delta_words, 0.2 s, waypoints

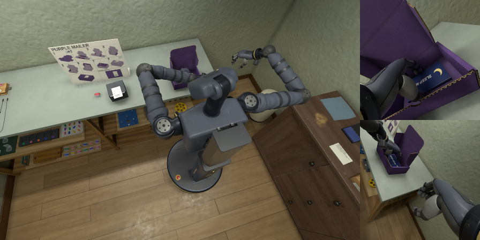R 412 837 843, -14 99 10, -79 -17 59, 37, tips 15 21 124, 21 73 126, 4 73 125, -13 73 121, -28 75 109. L 58 980 845, -8 97 25, 30 26 -92, 62, tips 15 -8 124, 23 -85 126, 7 -85 126, -10 -40 66, -22 -39 59. Base. Camera 1810, 2 90 44, 100 -2 0

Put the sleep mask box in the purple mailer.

R right 0 close 1t500500500i500500500m500500500r500501500l500500500 L left 1 down 1 away 4 close 3t500494500i500502500m500502500r500500500l500500500 B500500500
